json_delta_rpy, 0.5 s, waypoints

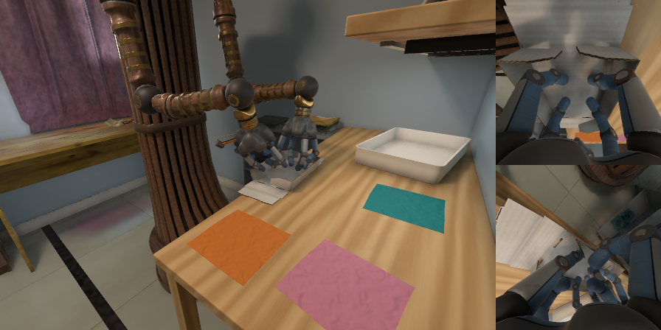R 547 -59 848, -2 37 -93, -3 93 37, 15, tips 0 0 179, 34 0 132, 0 35 132, -34 0 132. L 602 74 827, 2 -24 -97, 66 73 -17, 55, tips 0 37 178, 38 0 178, 0 -37 179, -37 0 179. Base. Camera 1010 -642 1178, -62 68 -40, 75 66 -4

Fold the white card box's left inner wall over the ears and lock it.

{"right": {"position": {"x": 2.4, "y": -17.9, "z": 20.0}, "rotation": {"roll": 0.6, "pitch": -0.3, "yaw": -6.8}, "thumb": {"thumb_x": 0.0, "thumb_y": -0.3, "thumb_z": 0.0}, "index": {"index_x": -0.2, "index_y": -0.2, "index_z": -0.3}, "middle": {"middle_x": 0.0, "middle_y": 0.2, "middle_z": -0.2}, "ring": {"ring_x": -0.2, "ring_y": -0.3, "ring_z": -0.2}}, "left": {"position": {"x": -2.2, "y": -1.2, "z": -8.1}, "rotation": {"roll": -0.8, "pitch": 0.3, "yaw": -0.1}, "grip": 0.32, "thumb": {"thumb_x": 0.0, "thumb_y": 7.3, "thumb_z": 3.4}, "index": {"index_x": 7.0, "index_y": -2.0, "index_z": 4.0}, "middle": {"middle_x": 0.0, "middle_y": -0.4, "middle_z": 0.1}, "ring": {"ring_x": -0.4, "ring_y": 0.0, "ring_z": 0.3}}, "base": {"forward": -0.2, "left": 0.0, "turn_left": 0.0}}
